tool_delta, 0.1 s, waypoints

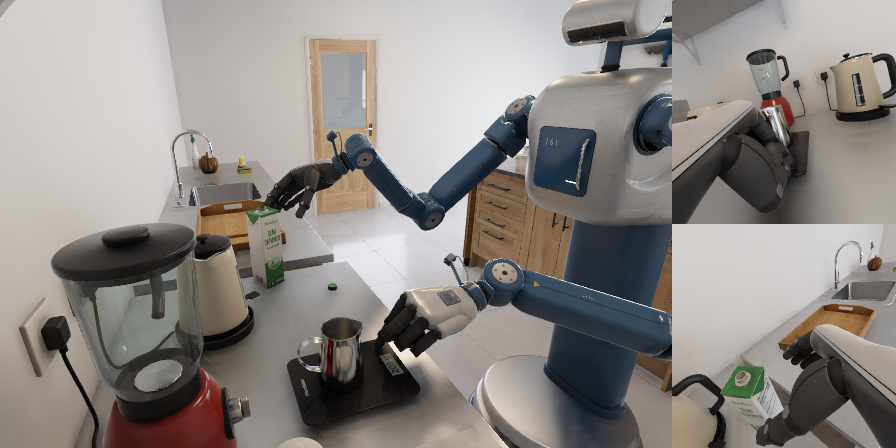R -160 309 1046, -53 68 -51, -69 0 72, 127, tips 21 -8 177, 30 140 178, 6 141 177, -18 141 173, -40 141 149. L 84 489 644, -67 74 1, 61 55 56, 0, tips 30 -63 114, 25 -68 177, 9 -62 105, -14 -57 94, -32 -55 85. Camera 522, -1 33 94, 100 3 0

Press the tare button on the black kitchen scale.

R500500500500500500500t500500500i500500500m500500501r500500500l500500500 L497504506500500500500t501499500i500500500m500500500r500500500l500500500
